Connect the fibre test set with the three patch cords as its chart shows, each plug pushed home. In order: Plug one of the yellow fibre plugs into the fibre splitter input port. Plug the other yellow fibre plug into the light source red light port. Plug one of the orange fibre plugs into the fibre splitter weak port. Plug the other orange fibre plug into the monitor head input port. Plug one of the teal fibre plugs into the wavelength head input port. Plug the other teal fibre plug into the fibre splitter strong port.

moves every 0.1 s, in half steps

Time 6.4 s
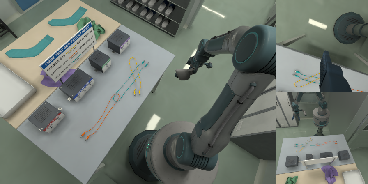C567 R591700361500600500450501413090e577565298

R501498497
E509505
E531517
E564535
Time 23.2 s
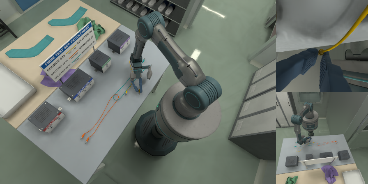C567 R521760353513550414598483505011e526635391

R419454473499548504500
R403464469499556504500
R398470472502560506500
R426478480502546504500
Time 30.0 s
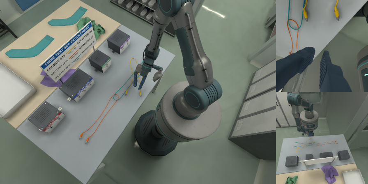C567 R516734350474577441591500459017e540590377

hold
hold
hold
hold
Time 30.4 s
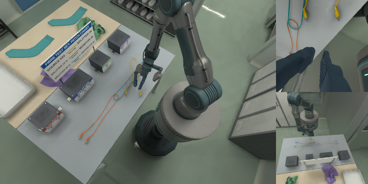C567 R516734350474577441591500459017e540590377

hold
hold
hold
hold
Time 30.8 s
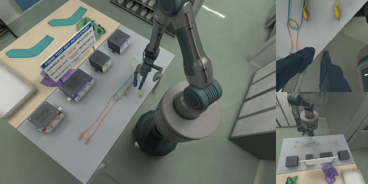C567 R516734350474577441591500459017e540590377

hold
hold
hold
hold
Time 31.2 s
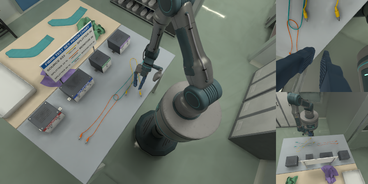C567 R516734350474577441591500459017e540590377

hold
hold
hold
hold
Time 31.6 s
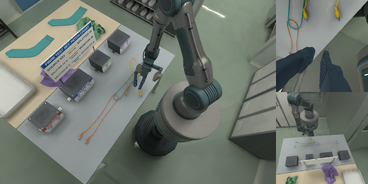C567 R516734350474577441591500459017e540590377

hold
hold
hold
hold
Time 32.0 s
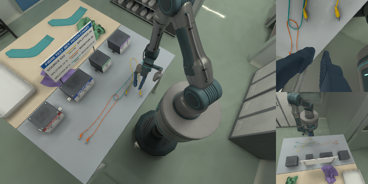C567 R516734350474577441591500459017e540590377

hold
hold
hold
hold
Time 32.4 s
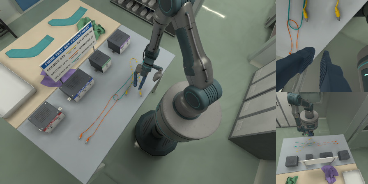C567 R516734350474577441591500459017e540590377

hold
hold
hold
hold
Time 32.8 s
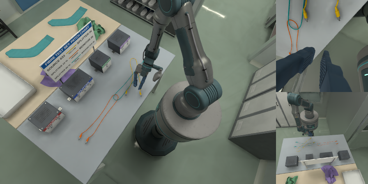C567 R516734350474577441591500459017e540590377

hold
hold
hold
hold
